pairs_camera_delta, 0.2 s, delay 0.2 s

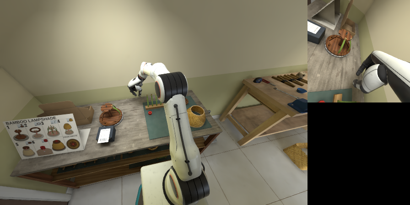R -151 -73 941, 13 65 75, -95 -13 27, 5, tips 21 47 177, 22 86 178, 9 62 105, -14 57 94, -30 55 85. Base. Camera 822, 0 -71 -71

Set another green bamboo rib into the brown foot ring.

position x=+76 y=-14 z=+22 rotation rx=+3.1 ry=-20.5 rz=-12.2 grip=+1 thumb thumb_x=-1 thumb_y=+0 thumb_z=+0 index index_x=+0 index_y=-1 index_z=+0 middle middle_x=+0 middle_y=+0 middle_z=+0 ring ring_x=+0 ring_y=+0 ring_z=+0 little little_x=+0 little_y=+0 little_z=+0 | base forward=+0 left=+0 turn_left=+0.0
